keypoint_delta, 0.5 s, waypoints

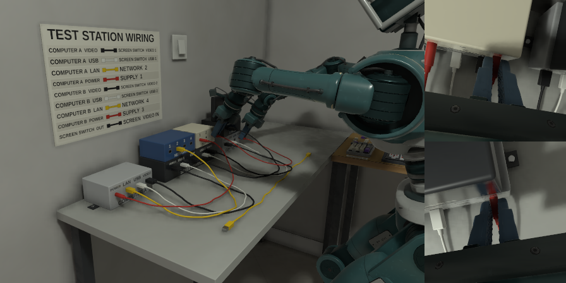R 136 370 1391, -42 87 26, 53 0 85, 10. L 16 310 1203, -43 86 26, 53 1 84, 9. Base. Camera 420, 0 27 96, 100 -1 0

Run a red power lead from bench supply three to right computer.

R501500500492498491502499508 L501500499507500512491500487
